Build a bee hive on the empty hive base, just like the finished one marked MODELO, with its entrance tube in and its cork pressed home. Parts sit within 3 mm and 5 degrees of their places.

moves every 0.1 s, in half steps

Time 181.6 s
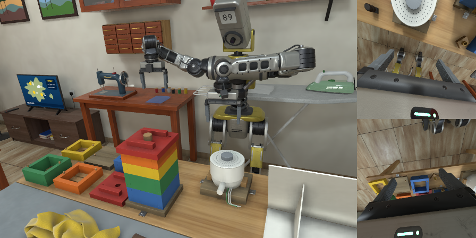C522 R468579537500600500594500466110e460536608 L540601471500600500406500534110e612544470

hold
L514504505
L535512510
L563520515500502500500
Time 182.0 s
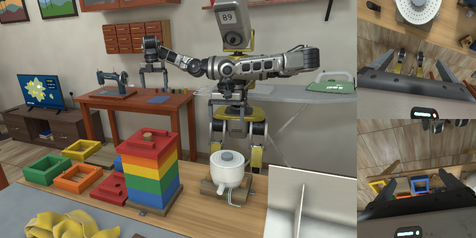C522 R468579537500600500594500466110e460536608 L545603472500600500406500534110e616545470

L585528521500504500500
L598532528
L602534528500504500500
L602532528
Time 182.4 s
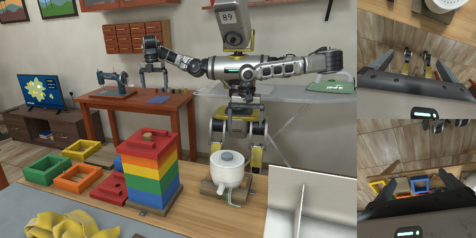C522 R468579537500600500594500466110e460536608 L567610477499600499407500537110e636548469

L598532528501504498500e593514517
L581528523e579510519
L562520517
L535510510
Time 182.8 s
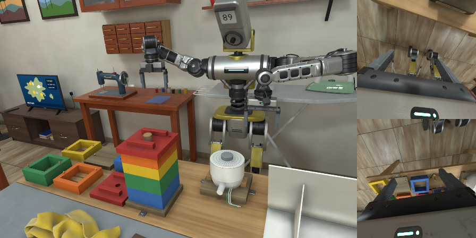C522 R468579537500600500594500466110e460536608 L583616482500600500408500539110e654550472

L514504505
hold
hold
hold
B500500497
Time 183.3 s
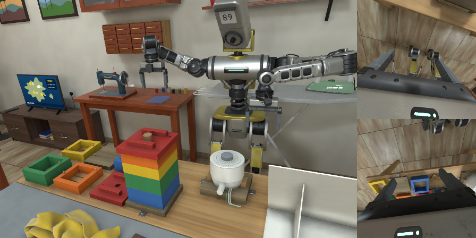C522 R468579537500600500594500466110e460536608 L584616482500600500408500539110e655551473

B500500491
B500500482
B500500472
R499500502 L498500499 B500500463
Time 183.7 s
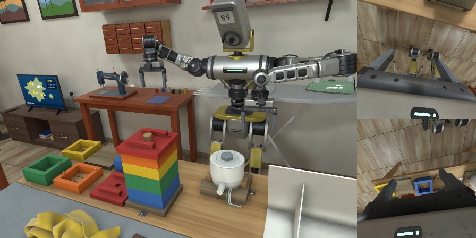C522 R466579545500600500592500460110e462536614 L578616482500600500411500545110e650551469

B500500455
B500500448
L499500502 B500500441
B500500435
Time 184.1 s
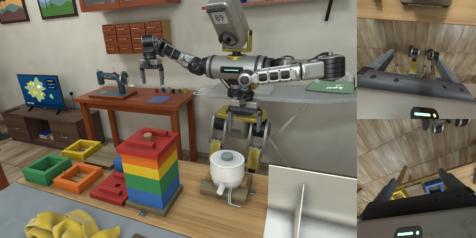C522 R463579564500600500584500445110e471536632 L563616483500600500419500559110e633551459

R500500503 B500500430
B500500426
B500500423
B500500421
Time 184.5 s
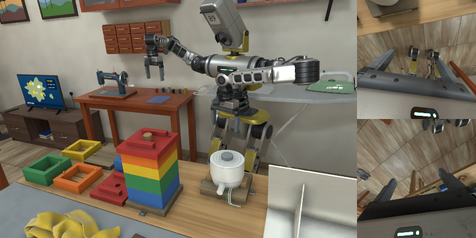C522 R465579591500600500569500427110e487537655 L543616489500600500435500576110e606551450

B500500420
B500500421
B500500422
B500500424
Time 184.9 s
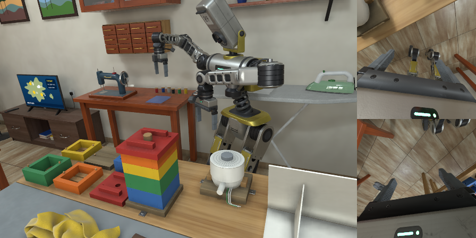C522 R473579618500600500549500413110e510537675 L524616501500600500455500589110e576551447

B500500427
B500500432
B500500437
B500500443
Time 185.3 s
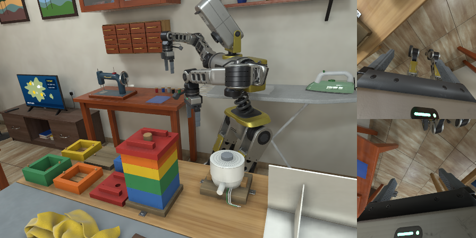C522 R485579639500600500530500405110e534537687 L511616513500600500474500597110e550551451

B500500450
R498500499 B500500458
B500500467
B500500476
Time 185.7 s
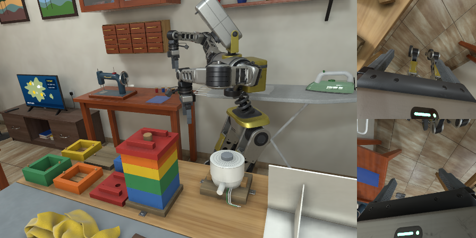C522 R493579650500600500519500402110e549536692 L505616522500600500486500599110e534551456

B500500484
R500500497 L501500498
B506500499
B519500501
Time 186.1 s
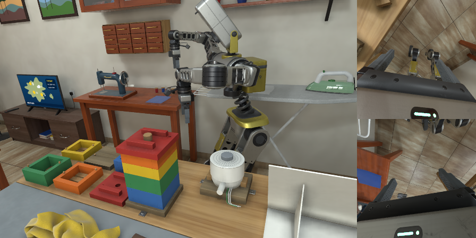C522 R494578651500600500517500401110e552536693 L503615523500600500488500599110e530551457

B533500500
B545500499
B553500499
B558500500
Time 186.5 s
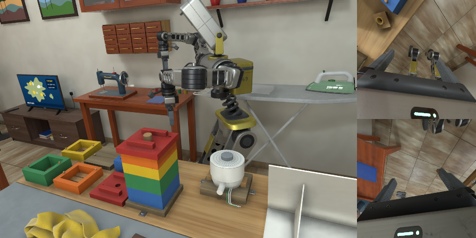C522 R473579648500600500517500401110e534536690 L482616520500600500488500599110e512551454

B560500500
B558500500
B552500500
B543500500
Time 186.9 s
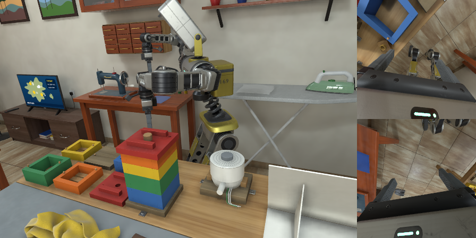C522 R448579643500600500517500401110e509536685 L457616515500600500488500599110e487551450

B531500500
B518500500
B506500501
B500500508
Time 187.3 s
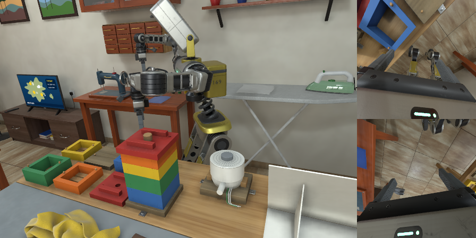C522 R441579642500600500517500401110e499536684 L451616514500600500488500599110e478551448

B500500518
B502500529
B504500539
R498500499 L500500497 B505500548
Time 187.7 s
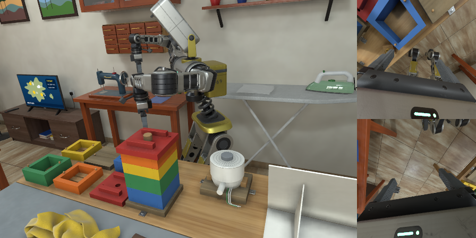C522 R433579633500600500527500404110e489536681 L455616507500600500478500598110e487551444

B505500556
R498500499 B506500563
B506501568
B507501573
